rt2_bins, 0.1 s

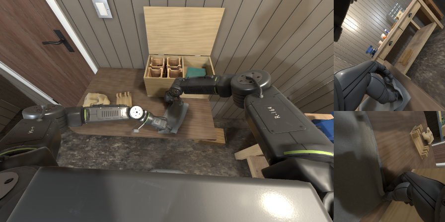R 584 -12 21, 38 -37 -85, 3 92 -39, 0, tips 15 36 106, 20 42 105, 6 39 106, -8 36 47, -18 35 43. L 372 25 23, 9 -34 -94, 26 91 -31, 32, tips 13 -16 105, 20 -60 105, 5 -60 106, -9 -34 56, -18 -33 50. Base. Head 3 57. Camera 124 5 613, 54 3 -84, 5 -100 0

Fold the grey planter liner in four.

0 128 128 128 128 128 128 255 128 128 128 128 128 128 128 128 128 128 128 128 128 128 128 125 128 128 128 128 128 159 128 128 128 128 128 128 128 128 128 128 128 128 128 128 128 128 128 128 128 128
